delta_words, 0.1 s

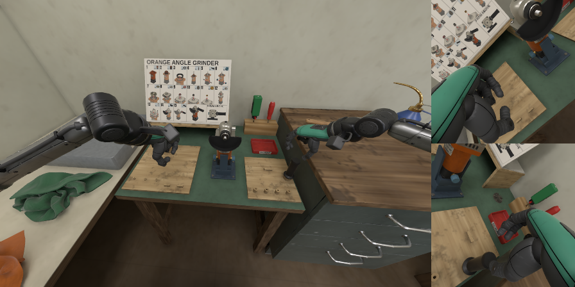R 293 357 385, 1 99 12, -53 -10 84, 45, tips 15 17 124, 24 77 125, 7 77 125, -10 40 66, -21 39 60. L -136 314 309, 0 100 1, -27 1 -96, 7, tips 18 -31 106, 18 -63 108, 6 -44 74, -10 -40 66, -21 -39 59. Base. Head 0 31. Camera 518, 0 64 77, 100 0 0

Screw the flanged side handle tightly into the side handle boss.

R right 13 down 18 away 2 tipnear 6 ccw 3 tipleft 1 open 1t500500500i500500500m500500500r500500499l500500500 L right 0 open 1i500501500m500500500r500500500l500500499 B500500500
